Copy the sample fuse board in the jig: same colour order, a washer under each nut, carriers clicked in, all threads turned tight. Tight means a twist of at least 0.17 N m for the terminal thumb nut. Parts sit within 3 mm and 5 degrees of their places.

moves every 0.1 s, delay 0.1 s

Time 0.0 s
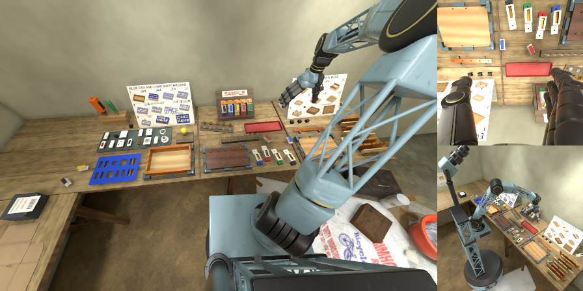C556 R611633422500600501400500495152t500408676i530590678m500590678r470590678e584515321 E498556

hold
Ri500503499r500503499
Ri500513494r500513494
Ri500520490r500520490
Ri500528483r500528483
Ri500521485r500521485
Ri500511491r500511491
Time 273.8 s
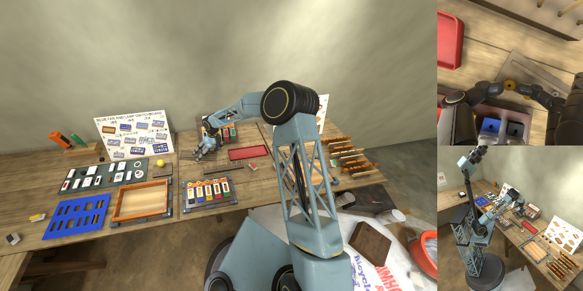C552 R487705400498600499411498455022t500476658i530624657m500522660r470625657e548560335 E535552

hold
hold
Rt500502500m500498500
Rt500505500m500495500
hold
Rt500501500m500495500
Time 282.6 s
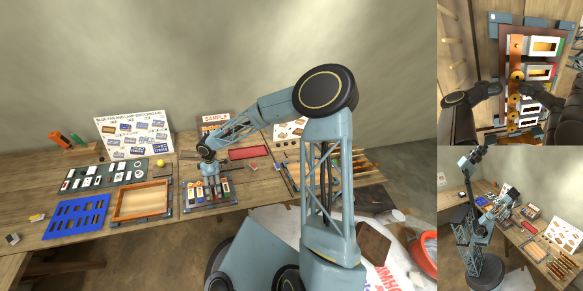C552 R488698342504598483519482403026t500474658i530625657m500524660r470625657e564548327 E535552

R523497495
R529501504
R534502499
R525502505t500505499
R506503521t500506498
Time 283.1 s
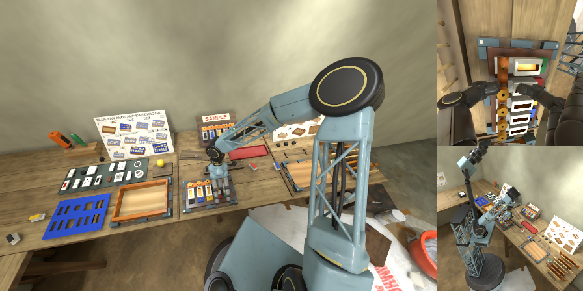C552 R500697340503599483519483403029t500471659i530625657m500523660r470625656e570543324 E535552

R487504521t500503499
R477503504t500501500
R472499496
R468499500
R480499492m500494498
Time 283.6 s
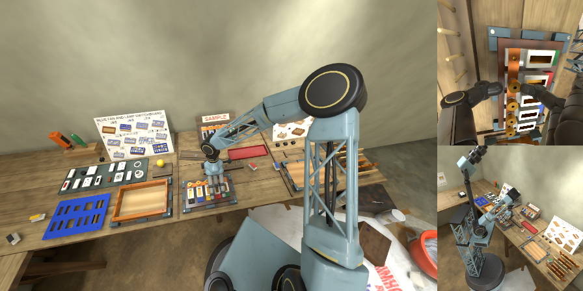C552 R489698345503598483519483403029t500474658i530625657m500527661r470625656e564548328 E535552

R498497475
R515495478m500499500
R524497496
R529501504
R534502498
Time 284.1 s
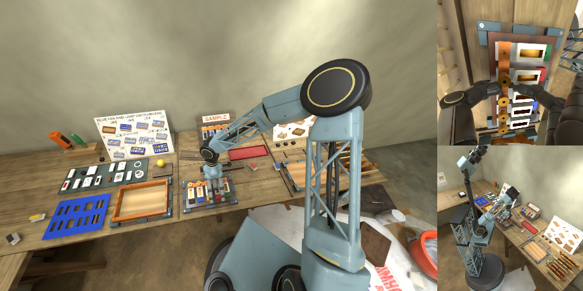C552 R493697340503599484519483403028t500472659i530625657m500523660r470625656e566544325 E535552

R524502505
R506503521t500506498
R488504520t500503499
R478503504t500501500
R472499496
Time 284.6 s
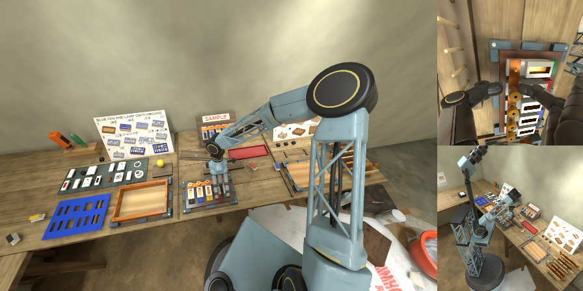C552 R497698345503598482519482403026t500475658i530625657m500524660r470625656e571546326 E535552

R468499501
R477500505m500495498
R492500502m500495498
Rm500499499
R501500499
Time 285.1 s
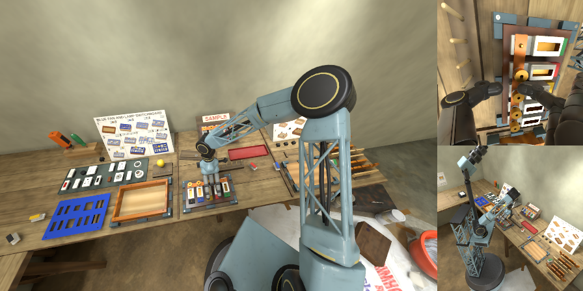C552 R487698346504598483519483403025t500475658i530625657m500523660r470625656e563549329 E535552

hold
hold
R504497483
R508496471
R517496481
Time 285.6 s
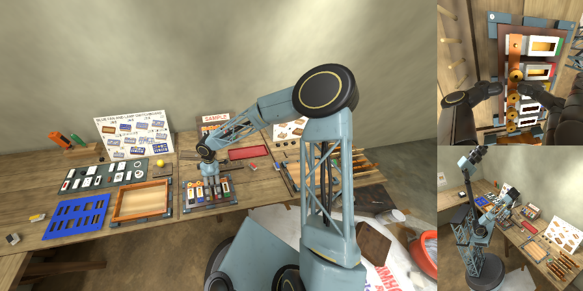C552 R488697339503599483519483403025t500475658i530625657m500523660r470625656e563546326 E535552

R525499498
R531501503
R533501498t500502499
R521502508t500505498
R502504523t500506498
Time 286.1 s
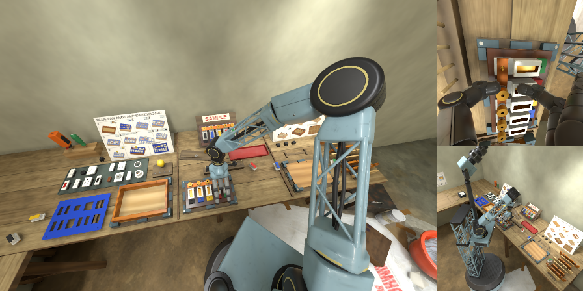C552 R500697340503599483519483403028t500471659i530625657m500523660r470625656e570543324 E535552

R485504518t500502499
R476502501
R471499496
R469499500
R483499489m500495498
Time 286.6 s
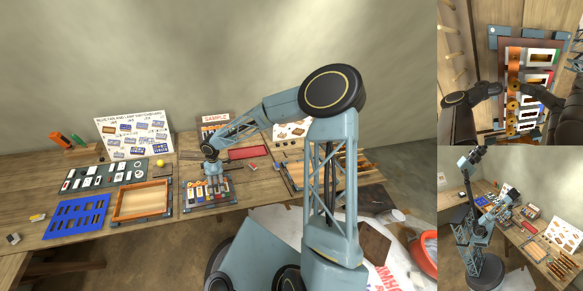C552 R490698345503598483519483403029t500475657i530625657m500528661r470625656e566548328 E535552

R501497474
R517495481m500499500
R525498498
R531501504
R540502502
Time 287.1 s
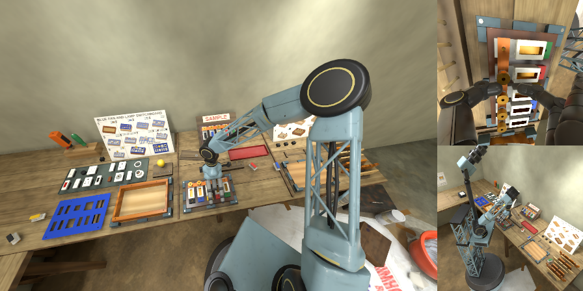C552 R495697339504599484520483403029t500470658i530625657m500523660r470625656e569544324 E535552

R527502509
R504503522t500506499
R483504518t500502500
R475503502
R471499495
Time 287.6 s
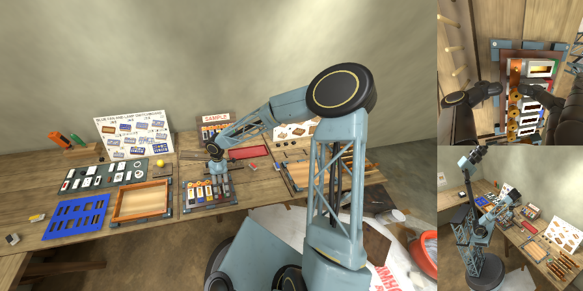C552 R497698345504598482519482403027t500475658i530625657m500525660r470625656e571547326 E535552

R469499499
R483499490m500495498
R501496474m500497499
R517495480m500499500
R525498498
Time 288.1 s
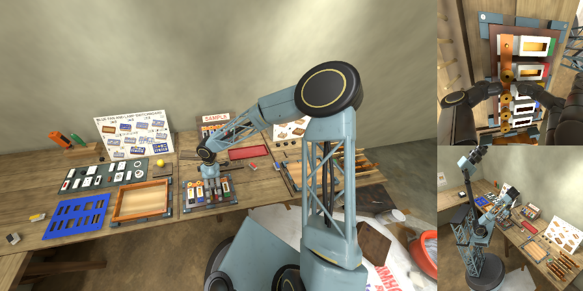C552 R489697338504599483519483403025t500475658i530625657m500523660r470625656e563546327 E535552

R531501504
R539502502
R528503509m500501500
R505504522t500506498
R483504518t500502499
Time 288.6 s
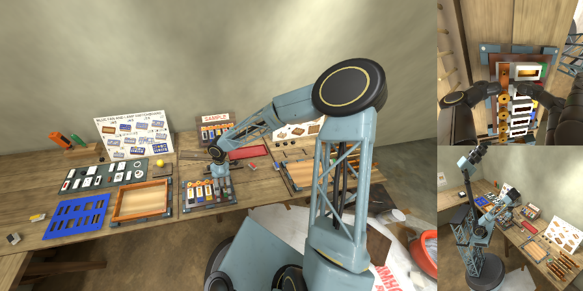C552 R500697343503599483519483403027t500473658i530625657m500523660r470625656e571544325 E535552

R474503502
R472499495
R470499499m500495498
R483499489m500494498
R501497474
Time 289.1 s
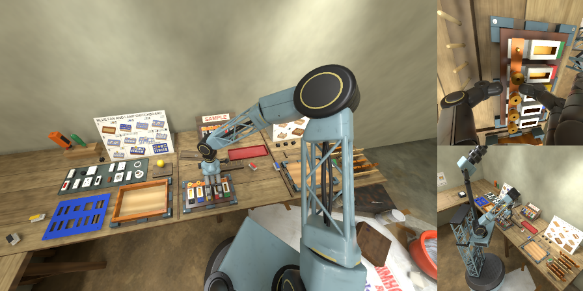C552 R488698344503598483519482403027t500475657i530625657m500525660r470625656e565548328 E535552

R517495481m500499500
R525498498
R531501504
R539502500
R525503509t500505499m500501500
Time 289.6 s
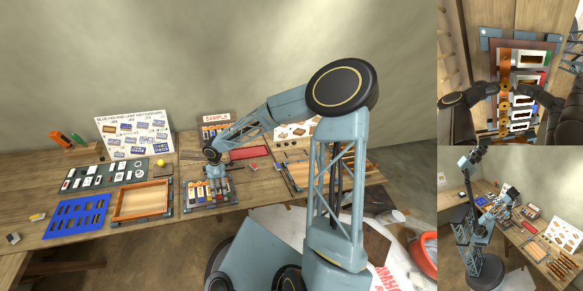C552 R498697339504599484519483403030t500469659i530625657m500523660r470625656e569544323 E535552

R503503523t500506499
R483504518t500502500
R476502501
R472499495
R469500502
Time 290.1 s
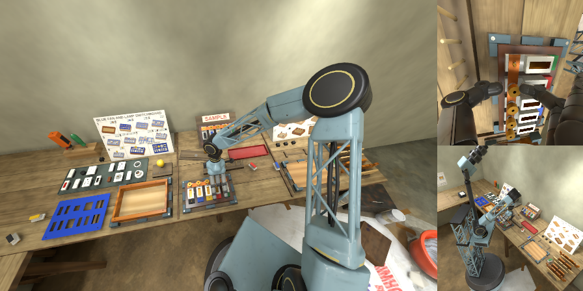C552 R494698345503598483519482403029t500475658i530625657m500528661r470625656e569547327 E535552

R480501505m500495499
R494500501
Rm500499500
hold
hold
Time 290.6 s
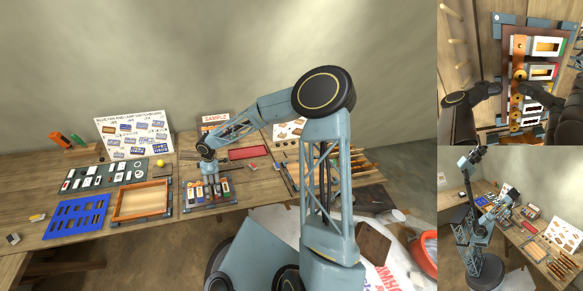C552 R487698345503598483519483403025t500475658i530625657m500523660r470625656e563549329 E535552

R501500500
R503498491
R505497476
R512496475
R521498491
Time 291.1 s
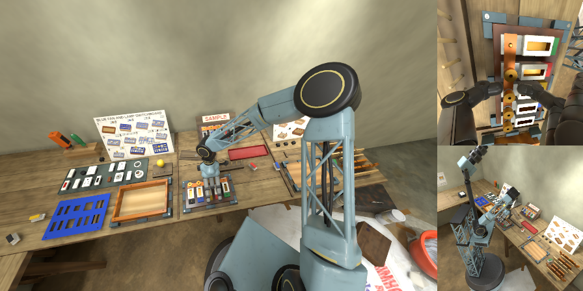C552 R489697339503599483519483403025t500475658i530625657m500523660r470625656e564545326 E535552

R528500503
R536501501
R532503503
R513504517t500507497
R491504522t500504498
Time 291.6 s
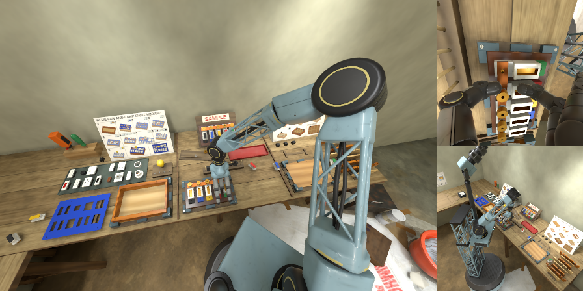C552 R500697343503599483519483403026t500474658i530625657m500523660r470625656e572545326 E535552

R480503509t500501499
R474500497
R468499498t500499501
R475501499500500500500m500495499
R494501489499500500500
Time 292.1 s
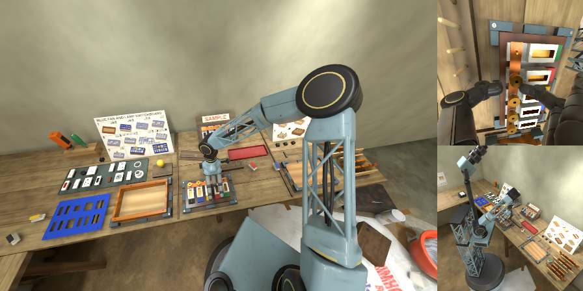C552 R488698344504598482519482403027t500474658i530625657m500525660r470625656e564549328 E535552

R512499486498500500500
R520499494496500500500m500500499
R517502503496497500500m500501500
R509502503498492500500
R502500499500488500500
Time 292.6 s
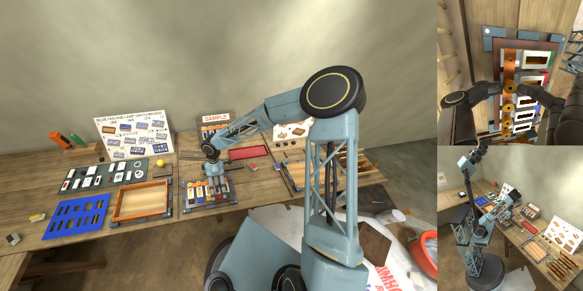C552 R494698342505597478524478406026t500474658i530625657m500524660r470625656e569550329 E535552

R500500499500487500500
R501500500500487500500
R501500499500487500500
R500500499500490500500
hold
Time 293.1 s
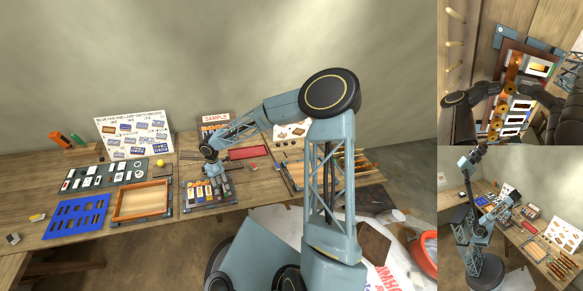C552 R494698342509597480544478413026t500474658i530625657m500524660r470625656e569551330 E535552

R501500500
hold
Rt500504500m500497500
Rt500507500m500493500
Rt500505500m500495500
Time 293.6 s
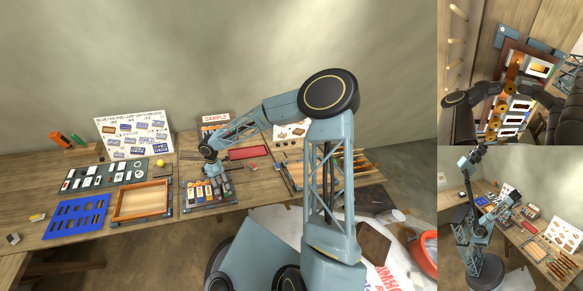C552 R494698342510597480546478414022t500476659i530625657m500522660r470625656e568552330 E535552

Rt500502498m500496498r500499501
Rt500507495i500497503m500486492r500494505
Rt500513491i500493506m500477486r500493506
R501500499500504500500t500515491i500492506m500476485r500493506
R501499500500511500500t500516492i500492506m500475486r500492506
R501499500500516500500i500492506r500492506
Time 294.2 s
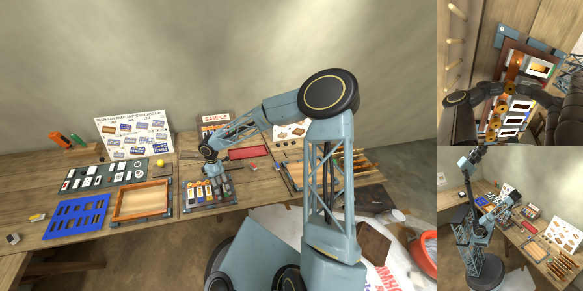C552 R494699342510597480544478413018t500478657i530618662m500520659r470619662e568551330 E535552

R501499500500518500500i500492505r500492506
R501499499500518500500i500492505r500492505
R501499499500518500500i500492505r500492505
R501499499500518500500i500492505r500492505
R501499499500519500500i500492505r500492504
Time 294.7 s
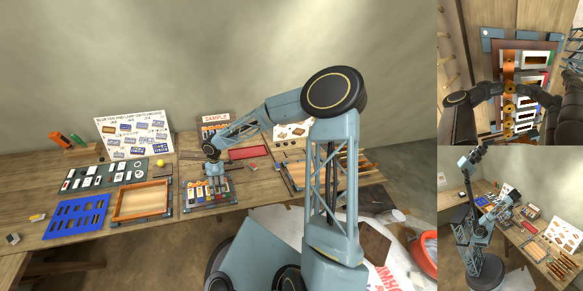C552 R494698342503597478514478404018t500478657i530607670m500519659r470606671e569549328 E535552

R501499499500519500500
R501500499500518500500
R501499499500514500500i500498501r500496502
R501499499500508500500
R501500499500504500500
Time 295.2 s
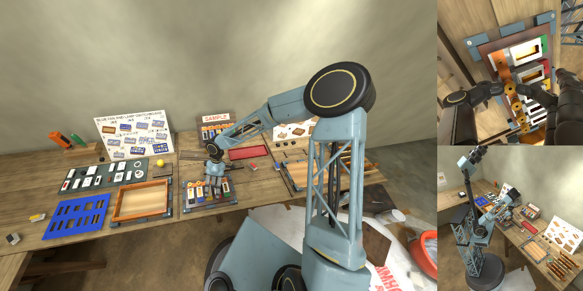C552 R494698342496598478483478404018t500478658i530599675m500520660r470598675e569546326 E535552

hold
hold
R501499499500507500500
R501499499500515500500
R501499499500518500500
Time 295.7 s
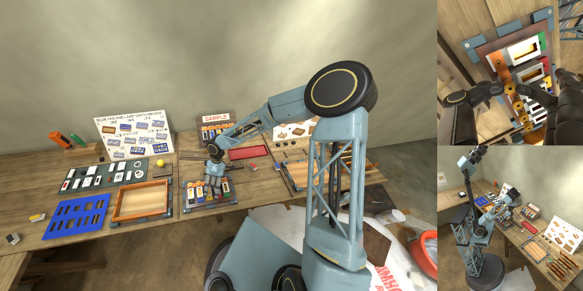C552 R494698342495598479476478405018t500478658i530598675m500520660r470595676e569545325 E535552

R501500499499518501500
R501500498500518501500
R502499498500517500500
R502499498500512500500
hold
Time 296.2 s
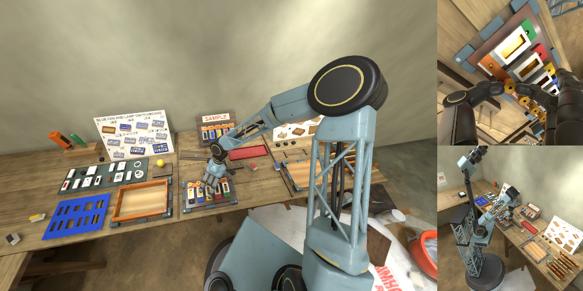C552 R494698343487597482446478419017t500478658i530598675m500518659r470595676e569541322 E535552

R502500498500502500500
hold
hold
R501500499
hold
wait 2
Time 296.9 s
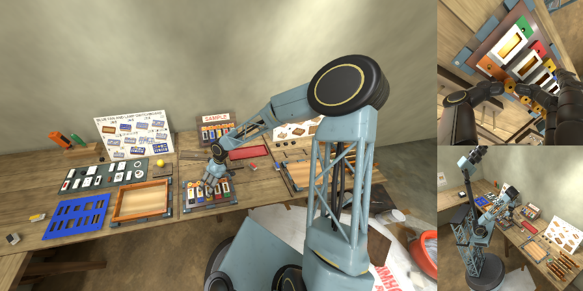C552 R493698343487597482444478420018t500478658i530597675m500519659r470594677e568541322 E535552

R501500499
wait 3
Ri500499500m500478487r500499500
Rt500507497m500489495
Rt500499500i500501500m500499500r500501500
Ri500501500m500500501r500501500
Rm500500499
Rt500500499m500500499
Rt500499499m500501499
Rt500497500m500502500
Rt500497500m500502500
hold
Rt500499500i500506497m500501500r500507497
R501500499500495500500t500501500i500514491r500516491
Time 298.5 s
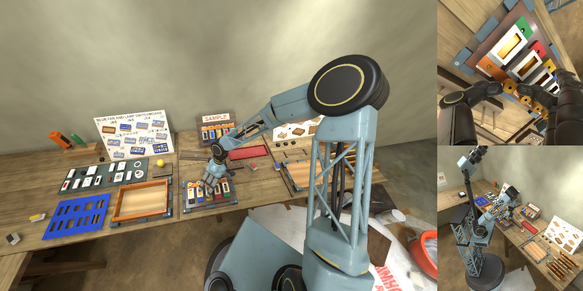C552 R493698343487597482443478421025t500473658i530598675m500522659r470595676e568541322 E535552

R502500498500488500500i500519488r500517490
R502500498500484500500i500517488r500514491
R501500499500482500500i500512491m500501500r500513491
R500500500500482500500r500509492
R501500500500482500500i500505496
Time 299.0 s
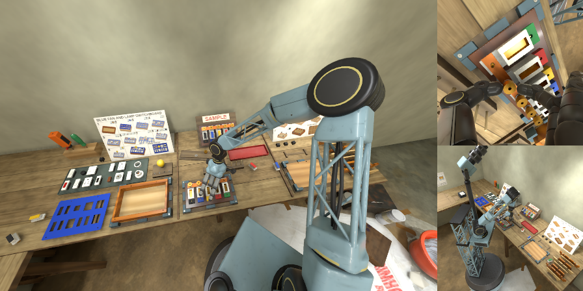C552 R494698342492597479465478409026t500474658i530621661m500523660r470618663e570544325 E535552

R501500499500482500500r500505496
R501500499500482500500r500505496
R500500500500482500500i500502498
R500500500500483500500r500505496
R501500499500483500500i500503497
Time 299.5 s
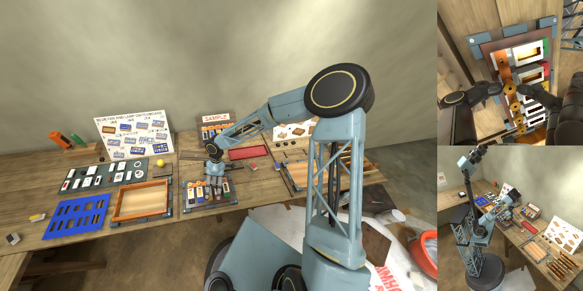C552 R494698342499597478498478403026t500474658i530622659m500523660r470622659e570548328 E535552

R501500499500482500500
R501500499500487500500r500502498
R501500500500494500500
R501500499500496500500
R501500499500492500500r500503497
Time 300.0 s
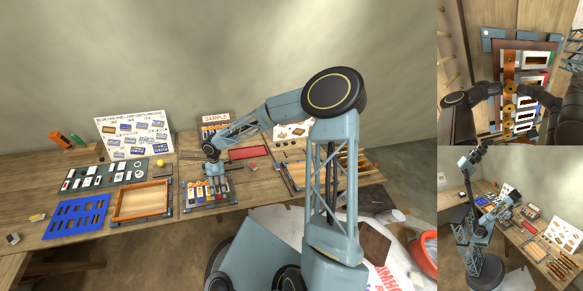C552 R494698342504597478519477404026t500474658i530622659m500523660r470623659e570550329 E535552

R500500499500488500500
R500500500500487500500
R501500499500487500500
R501500499501487500500
R501500499501490500500
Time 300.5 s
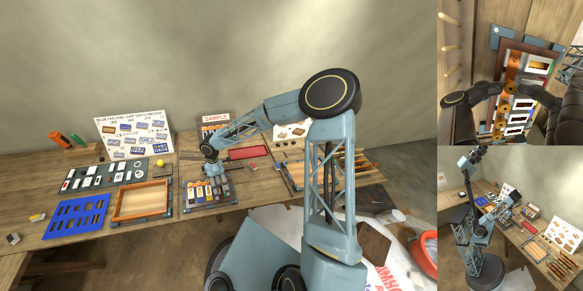C552 R494698342509597479538477410026t500474658i530622659m500524660r470622659e569552330 E535552

hold
hold
Ri500502498r500502498
Rt500504500m500497500
Rt500507500m500493500
Rt500505500i500503497m500490500
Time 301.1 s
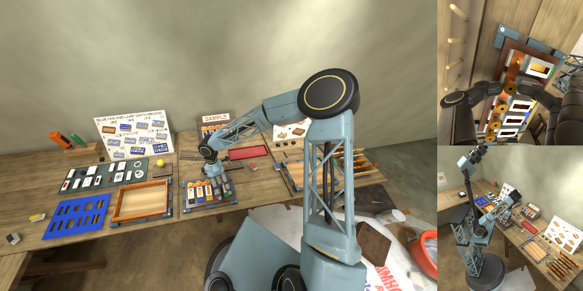C552 R494698342510598481546478414025t500475658i530621660m500523660r470622660e569552330 E535552

Rt500502499i500503497m500496498
Rt500507495i500499500m500486492r500499500
Rt500514491i500496503m500478485r500496503
R500500500500505500500t500515491i500494505m500477485r500493505
R500499500500512500500t500516492i500495504m500475486r500494504
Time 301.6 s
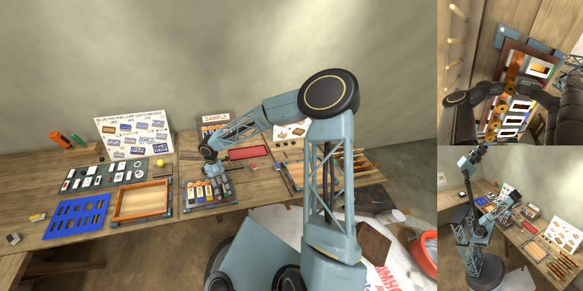C552 R494699342510598480545478414018t500478657i530615665m500520659r470615665e569552330 E535552

R501499500500517500500t500515493i500496503r500497502
R501499500500518500500r500499500
R501499500500518500500i500497502
R502500500499519500500
R503500500499519500500
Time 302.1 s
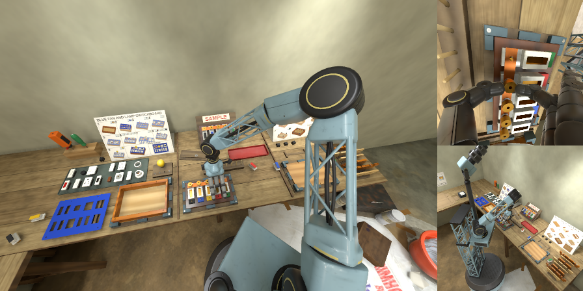C552 R494698342505598479520478405017t500478657i530610669m500518659r470604673e569550329 E535552

R503500500500519500500
R503500499500519500500t500515491i500499501m500478487r500505497
R503501499500518500500
R503501499500515501500
R503501499500509501500
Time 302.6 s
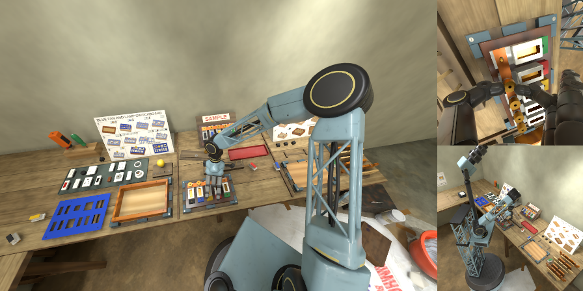C552 R493698342497597478485477404016t500479657i530607671m500518658r470606672e570546326 E535552

hold
Rm500479489
hold
hold
R502502499500506500500
R502502499501511500500
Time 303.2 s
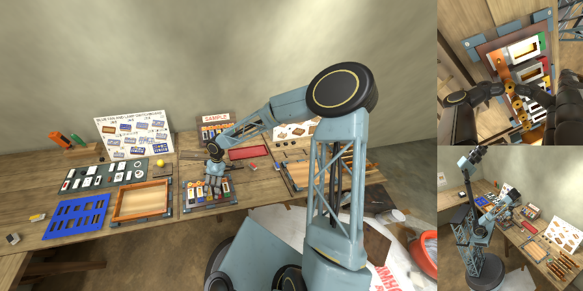C552 R494698342495597478481477405016t500479657i530606672m500518658r470607671e571546326 E535552

R502501499501514500500
R502501499500514500500
R502502499500514500500
R502502499500513500500
R502502499500509500500
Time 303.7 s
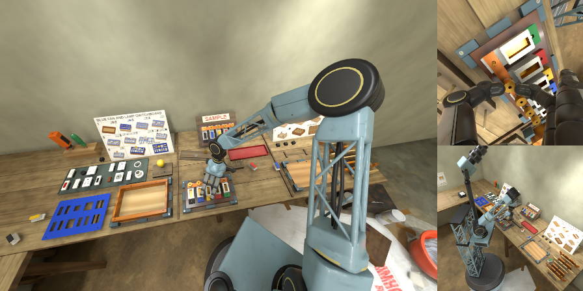C552 R493698342490597480460477411016t500479657i530606672m500518658r470607671e570543324 E535552

R502502498500505500500
hold
hold
R501500499500500500500
hold
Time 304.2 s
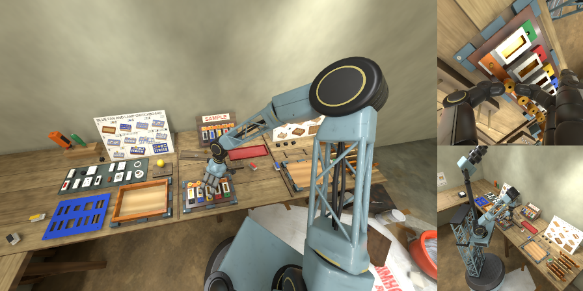C552 R493698342488597480453477415016t500479657i530606672m500518658r470607671e570543323 E535552

hold
hold
R501500499500500500500
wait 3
Rm500480489
Rt500507497m500490496
Rt500499500i500501500m500499500
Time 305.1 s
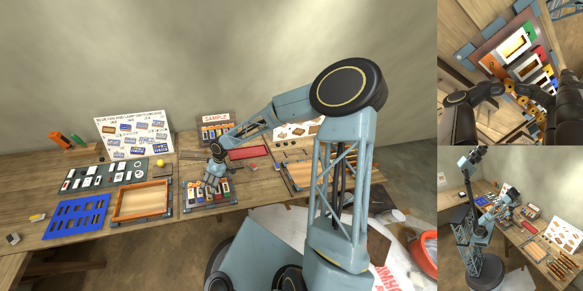C552 R493698342488597479454476414015t500479657i530606672m500518658r470607671e571543323 E535552

Rm500501500
hold
Rt500500499i500500501m500501500
Rt500499499i500498502m500502500
Rt500497499i500499501m500503500
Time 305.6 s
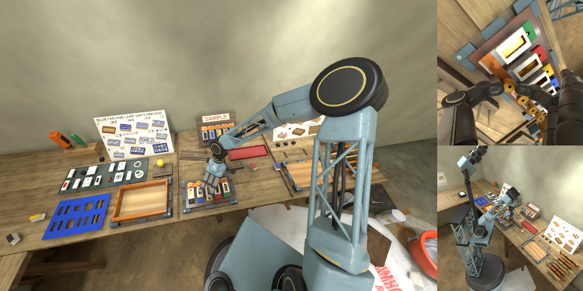C552 R493698342489597480454477414019t500477657i530607671m500519658r470607671e571543323 E535552

hold
Rt500498500
Ri500504497m500501501r500503498
R501497500501501500500t500500501i500508495m500501501r500508495
R501493499501502499500i500514490r500507495
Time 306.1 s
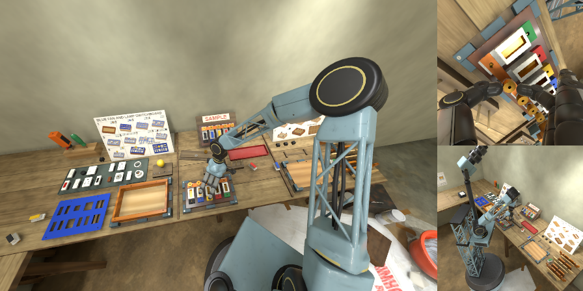C552 R493698342489597480454477415024t500474656i530605672m500522659r470608670e570542323 E535552

R501489498503502498500i500512491m500501501r500511491
R501488498505501497500t500500501i500507494
R500488499506500497500i500507494m500501501r500509493
R500490499505499497500i500509493r500508493
R501494499503500498500r500508493
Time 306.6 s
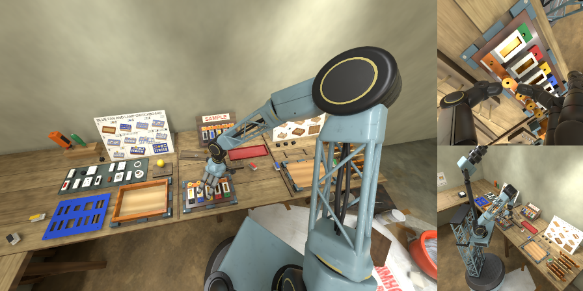C552 R494692342492599487451485414026t500474658i530619662m500523660r470617664e565534316 E535552

R500496500502500499500r500505496
R501498500501500499500r500503497
Rr500505496
hold
Rr500503497
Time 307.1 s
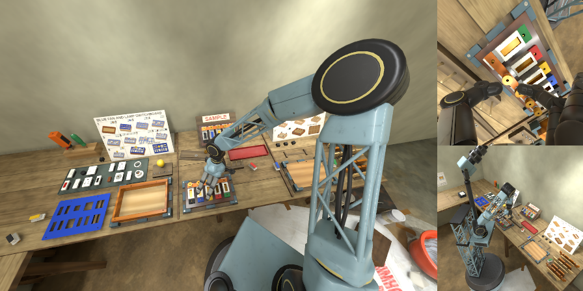C552 R494690342494599490451488414026t500474658i530624657m500523660r470622660e563532314 E535552

hold
hold
R499495501500501500500t500502500m500498500
R497490505501503500500m500498499
R490489516501509499500t500505498i500497502m500492497r500496504
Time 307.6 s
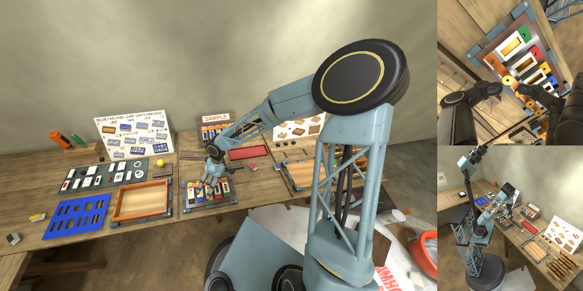C552 R493690342494599490450488414025t500474658i530624657m500523660r470624657e563532314 E535552

R482493528501516497500t500502500i500501499m500498500r500501500
R473498541501523496500t500502499i500499500m500497499r500499501
R467500549501528496500t500506498i500495504m500492497r500497503
R466500552502530497500t500501500i500501499m500501501r500501499
R465500553503530497500t500500501
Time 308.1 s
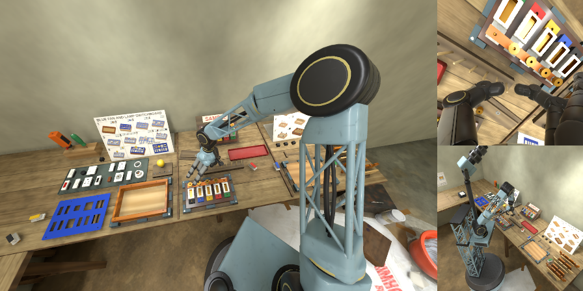C552 R480687362496600493421493440012t500480657i530621660m500515657r470621660e548538319 E535552

R465500552503530497500
R466501551504529497500
R471504545504526498500
R476509536503521498500
R484520525503514499500
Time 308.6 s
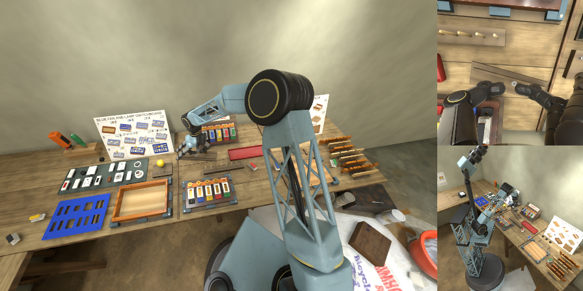C552 R462687388499600498401499488017t500479658i530624657m500519660r470625657e529551325 E535552

R490529515503509500500
R496530506
R500524502
R501515499
R501508499
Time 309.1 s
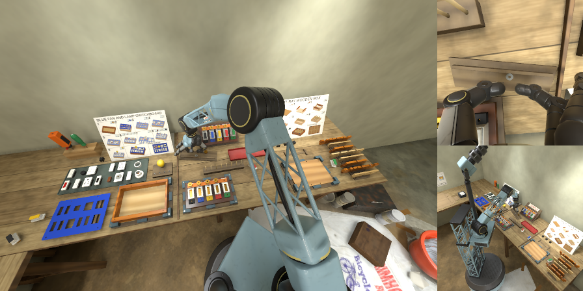C552 R458700394500600500400500499017t500479658i530624657m500519660r470625657e524559329 E535552

R501503499500500500500
hold
R501500499
hold
hold
